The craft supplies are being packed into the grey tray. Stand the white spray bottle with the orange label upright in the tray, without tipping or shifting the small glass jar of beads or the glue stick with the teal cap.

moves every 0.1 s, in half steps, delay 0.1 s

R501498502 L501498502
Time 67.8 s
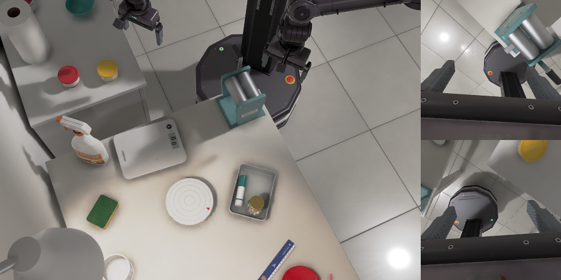C567 R452813471500600500412500547110e431721539 L559810436500600500412500547110e630721444

R501504502 L501504502
R501516502e501518494 L501516502e496516498
R501532504e501534497 L501532502e496534498
R501544504e499544496 L501544502e496544498
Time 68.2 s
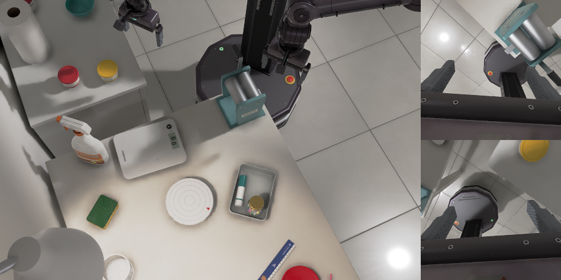C567 R452817472500600500412500547110e430725539 L559814436500600500412500547110e630725444

R501550502e500546493 L499550503e495544496
R501548502e500546493 L499546503e495544496
R501538502e502540496 L501538502e496540498
R501536502e502540496 L501538502e497540499
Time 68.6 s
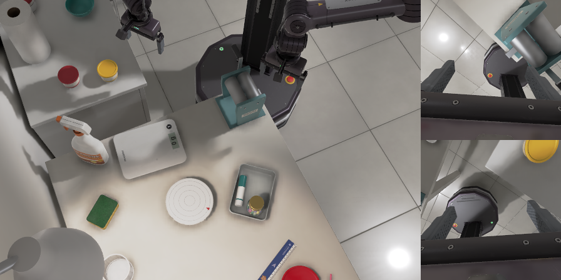C567 R452827472500600500412500547110e430733538 L559823436500600500412500547110e630732443

R501538502e502542496 L502540503e497542499
R501536502e502542496 L502536503e497542499
R501526502e502536499 L501524502e498534501
L501510502
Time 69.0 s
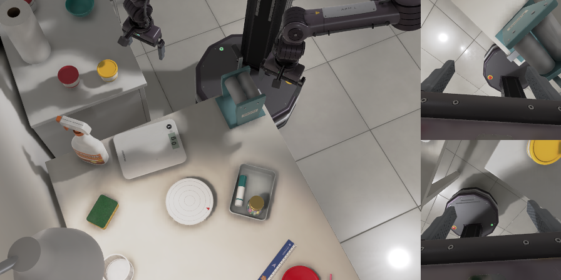C567 R452835472500600500412500547110e430742539 L559831436500600500412500547110e630741444

hold
hold
hold
hold
R495500493497500502460 L504498492498504501500
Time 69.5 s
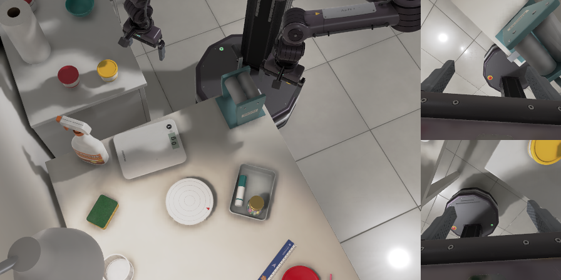C567 R452836472500600500412500547110e430744539 L559832436500600500412500547110e630743444

R489496484491500504460 L512496482497508502500
R480492468482500510460 L524492464493516505500
R471490452473502514460 L534488447490524507500
R466488441470502516460 L541486433489528508500
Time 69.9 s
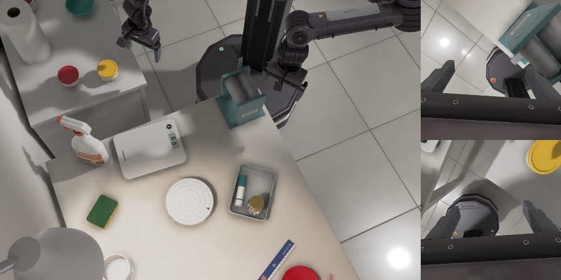C567 R449835466495599491412500547083e430744540 L563831430497600497416499555110e637746447

R463486436467502518468 L544486426487530509500
R460486433465502520500e491522504 L542484424487532509500
R459488434465502520500 L544484426488534511500
R458488436467500518500e490532502 L542484427488534511500
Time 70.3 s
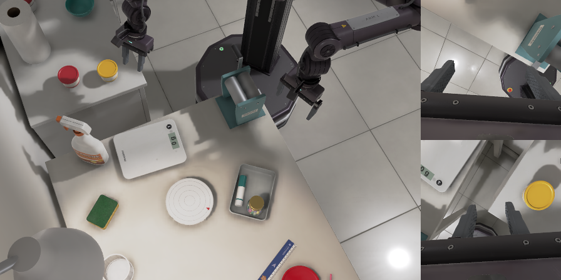C567 R442832453483594470412500548044e429747541 L571828416490599491429499570110e645751451

R460488435467500518500e491532501 L542484427489532512500e525518519
R458490436465502520500 L542484427491532511500
R458490436465502520500 L542482427492534513500
R461492437465500520500 L541484430492534513500
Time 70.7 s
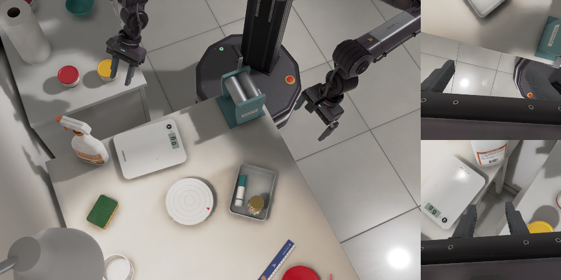C567 R432830439470580448413500549044e427753542 L580825399478597487449499586110e652756456

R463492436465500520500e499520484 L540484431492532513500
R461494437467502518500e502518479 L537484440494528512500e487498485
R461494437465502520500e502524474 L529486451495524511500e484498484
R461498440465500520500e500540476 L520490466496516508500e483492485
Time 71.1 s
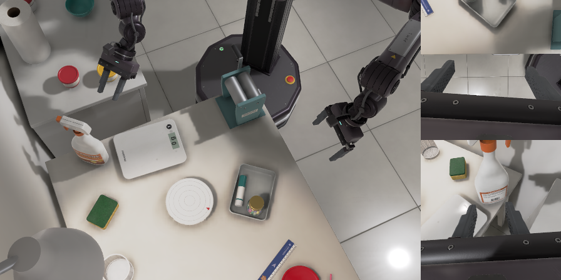C567 R423829422458557429414500550044e426759538 L590822382464593490473499596110e650757454

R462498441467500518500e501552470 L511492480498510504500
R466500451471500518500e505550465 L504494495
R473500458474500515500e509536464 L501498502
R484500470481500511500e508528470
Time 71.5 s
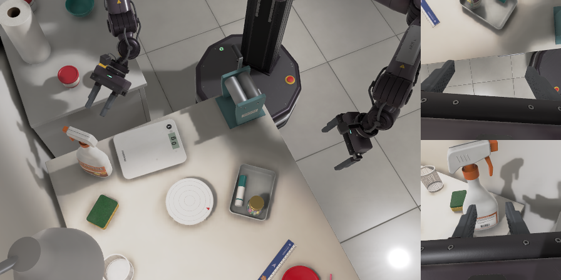C567 R415829411452536420414500551044e427766534 L592820378460591492479500598110e649756453

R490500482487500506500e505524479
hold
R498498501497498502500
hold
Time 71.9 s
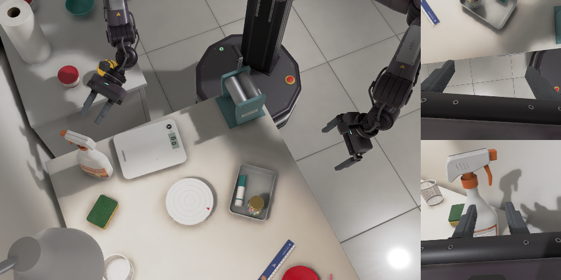C567 R413829406450525417414500552044e428770530 L592821378461592492479500598110e649756453

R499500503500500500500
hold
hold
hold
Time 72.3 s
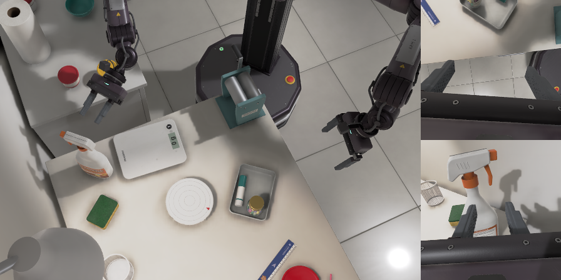C567 R413829406450524417414500551044e428771530 L592821378461592492479500598110e649756453

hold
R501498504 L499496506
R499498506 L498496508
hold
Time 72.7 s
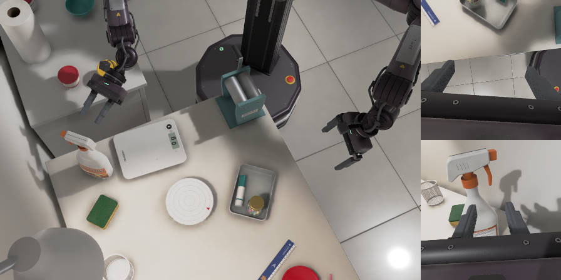C567 R413829406450524417414500551044e428770530 L592820378461592492479500598110e649756454

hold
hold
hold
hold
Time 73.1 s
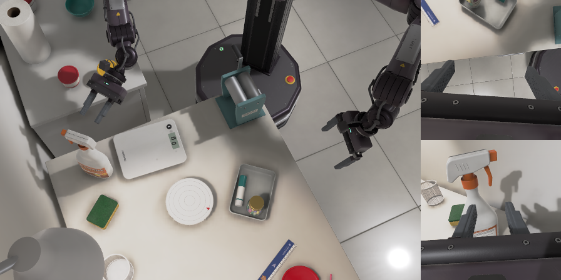C567 R413829406450524417414500551044e428770530 L592820379461592492479500598110e649756454

R507498493
R514498478
R519498457
R518500439
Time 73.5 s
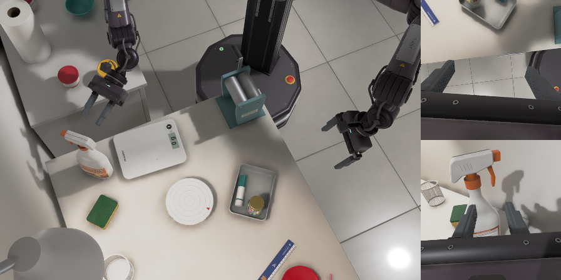C567 R414829404450524417414500551044e429771528 L592820379461592492479500598110e649756454

R504506432e536522436
R484512438e539522437
R477510453
R477508467
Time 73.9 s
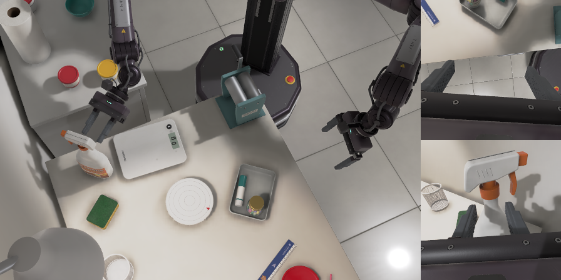C567 R414831388450524417414500551044e437776514 L592821378461592492479500598110e649756454

R481506477
R486504480
R490502485
R492502491
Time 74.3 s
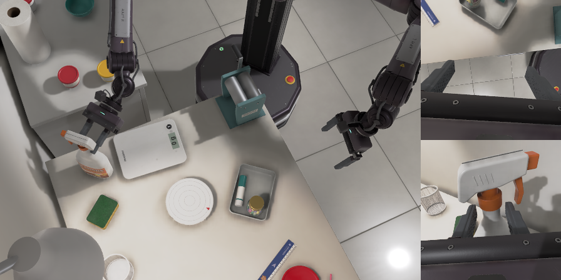C567 R411833382450524417414500551044e440779510 L592820379461592492479500598110e649756454

R495500496 L499498503
hold
hold
R501498504500500500479
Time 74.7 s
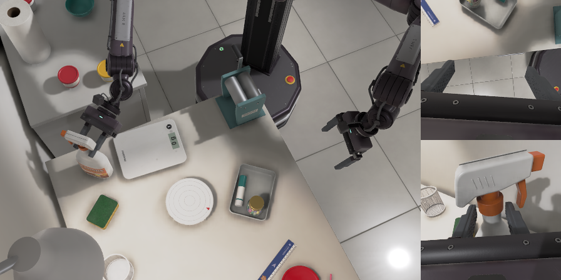C567 R410833380450524417414500551044e442780509 L592820379461592492479500598110e649756454

hold
hold
hold
hold
hold
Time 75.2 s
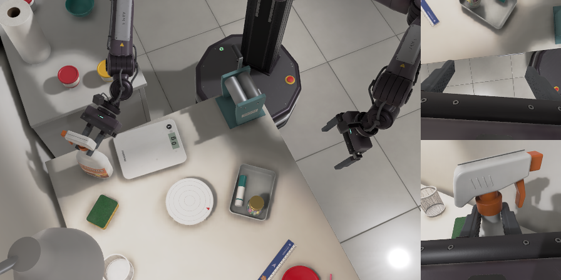C567 R410833381450524417414500551030e441780509 L592820379461592492479500598110e649756454

hold
R499498503
R499498503500500500490
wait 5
R501490504
R502478503
R502456503e497478499
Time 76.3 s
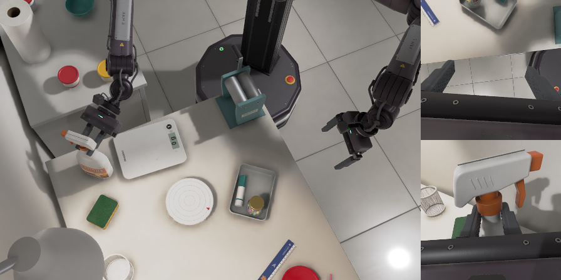C567 R410833381450525417414500551029e441780509 L592821378461592492479500598110e649756454

R506432501e495470503
R521414502496494501500e490460510
R542412500497488499500
R567422495498480501500
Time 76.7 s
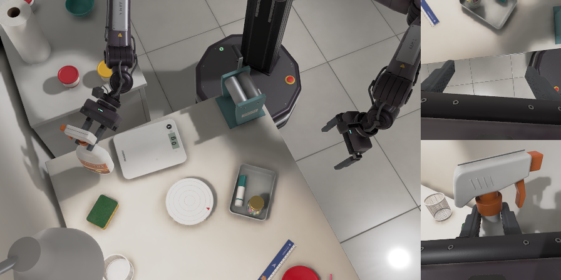C567 R414817380454525415412500548029e438770513 L592820379461592492479500598110e650756454

R592446492498474501500e498474504
R605470490496472501500e505482494
R610484490496470501500
R612496490498470501500
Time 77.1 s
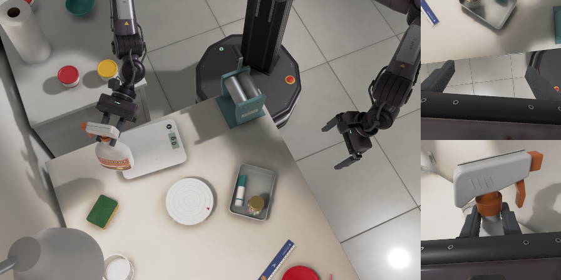C567 R437811377473525407404500528029e437766514 L592821379461592492479500598110e650756454

R614492492500470500500e514500481
R613494495500470500500e517498476
R613492495497470499500e518498477
R613494495498472501500e522504472
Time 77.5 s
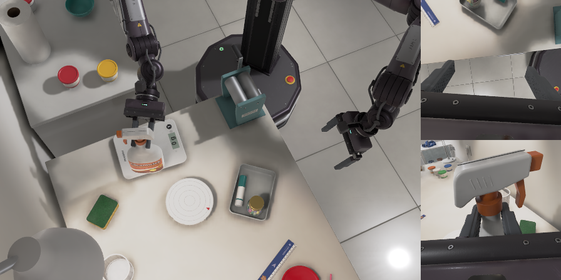C567 R458811375492525403400500509029e439765511 L592820379461592492479500598110e649756454

R613496495500472500500e526504470
R610494494500470500500e529502468
R610492494497470499500e532500468
R610492497497470499500e533504467
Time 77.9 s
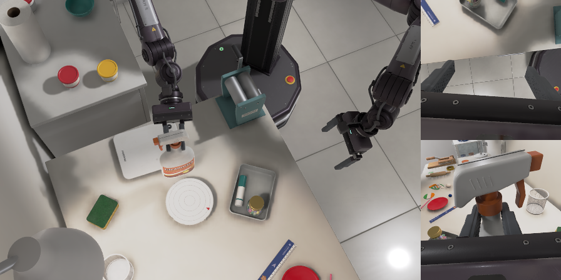C567 R483811373513525404401500486029e444765506 L592821378461592492479500598110e649756454

R613496497500470500500e538510464
R611496498500472500500e541510464
R611492498498472501500e544510465
R611492498498472501500e550510463
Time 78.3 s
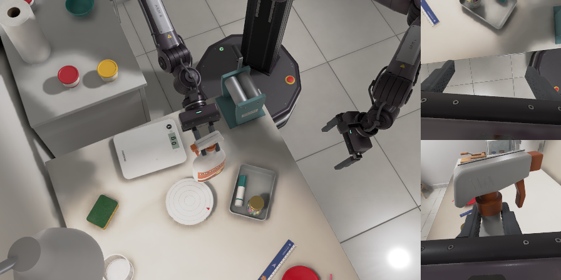C567 R511811371537525410407500462029e453766498 L592820378461592492479500598110e649756454

R611494498500470500500e556514461
R607498499500472500500e558518464
R601500498500476500500e562520467
R590508500499482498500e562524469
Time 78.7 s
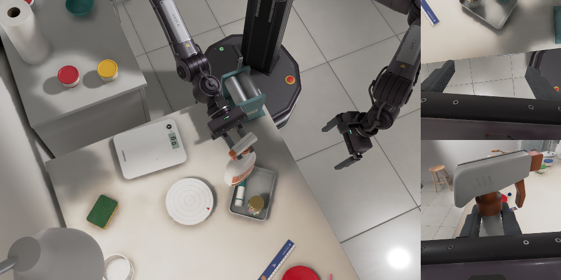C567 R535812369555525420418500443029e465769490 L592821378461592492479500598110e650756454

R574514502499490498500
R548522503498496501500
R528524502498498501500
R511522505
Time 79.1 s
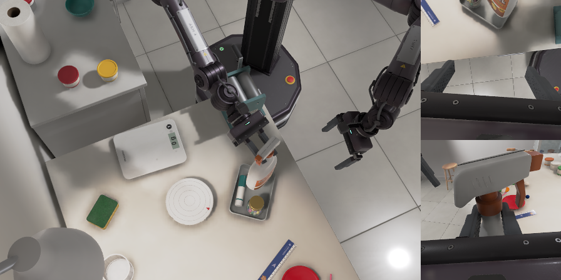C567 R548817368559524423421500439029e474774487 L592821378461592492479500598110e649756454

R503514505
hold
hold
hold
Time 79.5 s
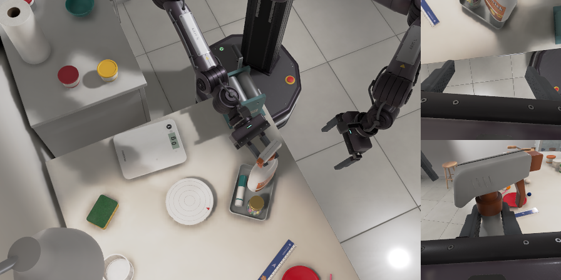C567 R549820368559525423421500439029e475776487 L592821378461592492479500598110e649756454

R499494506
hold
R497492507
hold
hold
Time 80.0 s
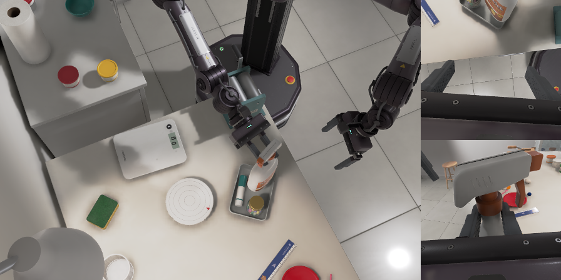C567 R549819369559525423421500439029e474776487 L592821378461592492479500598110e649756454

hold
R499496503
R500498500499502498500
R501504494
R500510493500504500500
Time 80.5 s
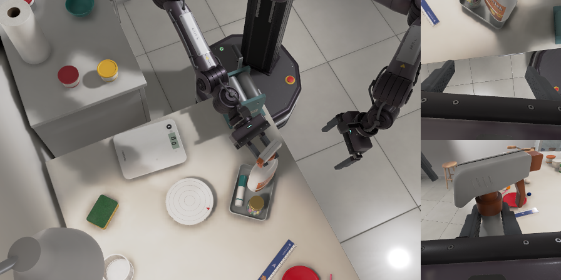C567 R549820368559524423420500440029e475776487 L592821378461592492479500598110e649756454

R499512496
R499512498
R499508503
R499502506
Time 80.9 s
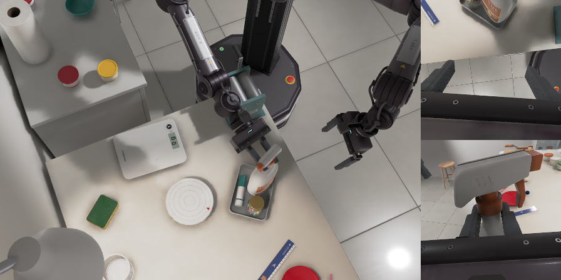C567 R549824366557525422419500441029e478780486 L592821378461592492479500598110e649756454

R499496506499502498500
hold
hold
hold
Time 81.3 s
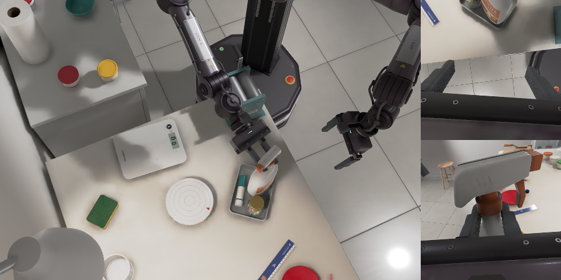C567 R549825366557525421419501442029e478780486 L592821378461592492479500598110e649756454

R498506504
R496518505
R496524505e522520497
R496520505
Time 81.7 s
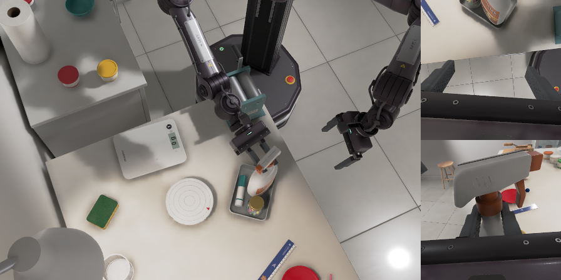C567 R549828366557524421419501441029e480783486 L592821378461592492479500598110e649756454

R499516506
R500510507
hold
hold
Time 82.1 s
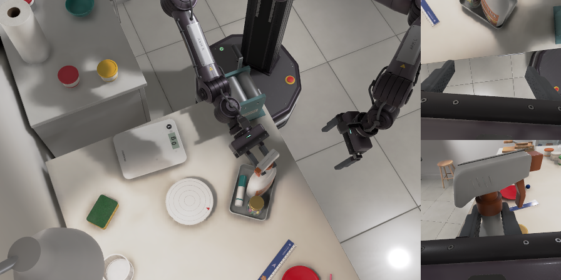C567 R549832366557524421419500442029e481785486 L592821379461592492479500598110e649756454

R498500504500500500514
hold
hold
hold
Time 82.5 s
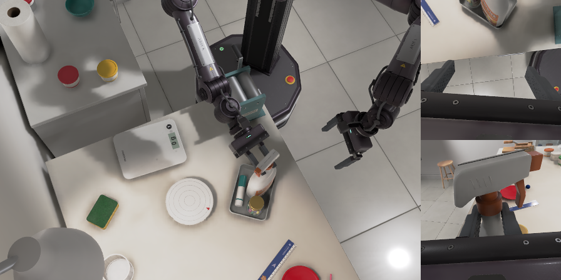C567 R549832366557524421419500442036e481785486 L592820379461592492479500598110e649756454

hold
hold
R497498507
R495496511
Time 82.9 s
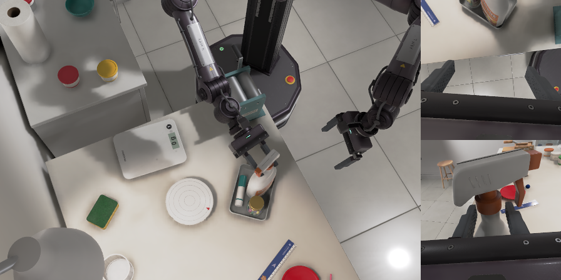C567 R548832366557524421419501442043e481785486 L592821379461592492479500598110e649756454

R491492516
R485490525
R478488532
R473486538
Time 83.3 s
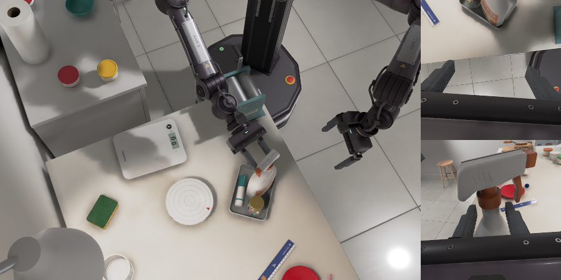C567 R546831369557525421419501442043e477783487 L592821379461592492479500598110e649756454

R467484547e448474517
R461480556e439466525
R457480561e441468527
R457480561
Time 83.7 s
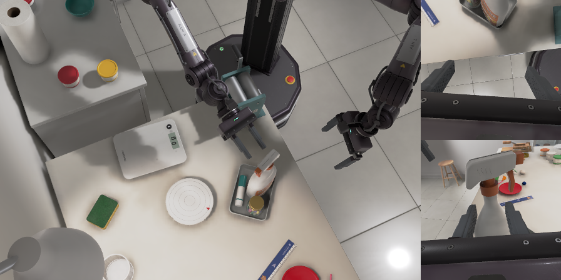C567 R537827381556524421419500442043e460775493 L592820379461592492479500598110e649756454

R464482554
R476486536
R488492521
hold
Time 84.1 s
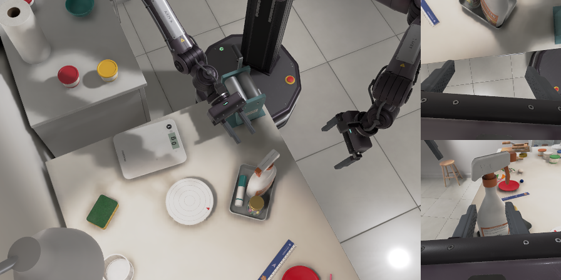C567 R531825389557524421419500442043e452772498 L592820379461592492479500598110e649756454

hold
hold
hold
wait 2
R498500501
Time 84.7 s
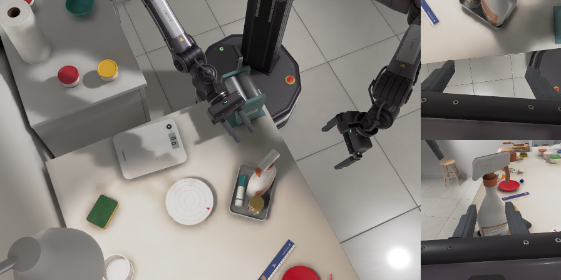C567 R531825390557524421419500442043e452771498 L592820379461592492479500598110e649756454

hold
hold
hold
hold
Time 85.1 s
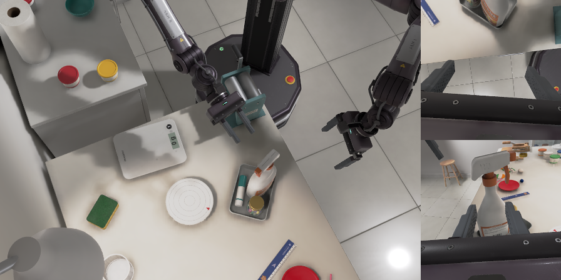C567 R531825389557525421419501442043e452772498 L592820379461592492479500598110e649756454

hold
hold
hold
hold
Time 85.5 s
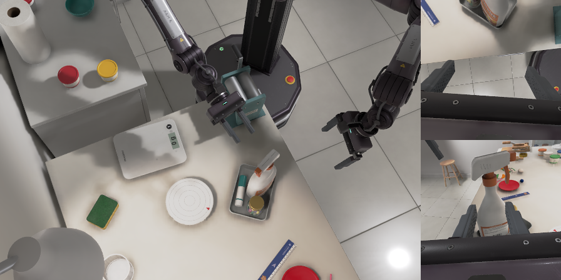C567 R531825389557525421419500442043e452772498 L592820379461592492479500598110e649756454

hold
hold
hold
hold
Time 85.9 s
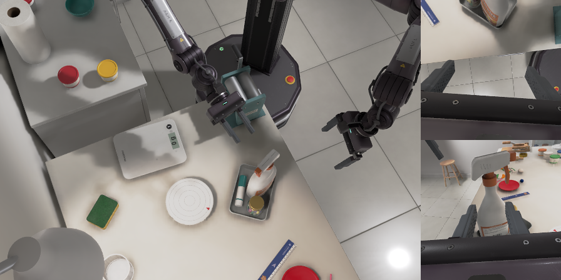C567 R531825389557525421419500442043e452772498 L592820379461592492479500598110e649756454

done
